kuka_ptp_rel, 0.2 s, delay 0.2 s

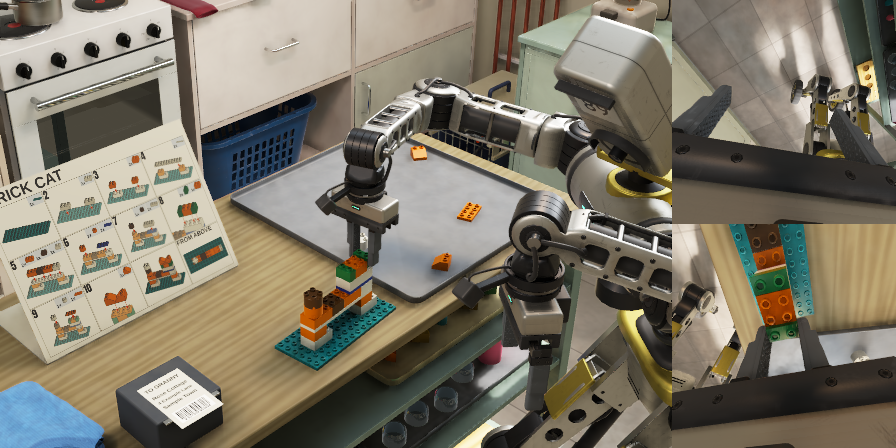R joints 96 37 -86 97 -84 97 15, 454 -144 118, 0 0 -100, 72 -69 0, 30. L joints 5 121 19 106 127 -102 24, 319 377 283, 0 0 -100, 0 -100 0, 110. Torso joints 309. Base. Camera 631 1316 1081, -7 -85 -52, -100 9 0

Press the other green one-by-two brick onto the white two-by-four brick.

R: PTP_REL {A1 -0.54, A2 0.05, A3 -0.25, A4 0.16, A5 -0.48, A6 -0.51, A7 0.04}
R: GRIP(0.7)
L: PTP_REL {A1 -0.09, A2 0.05, A3 0.03, A4 -0.05, A5 0.02, A6 0.03, A7 -0.03}
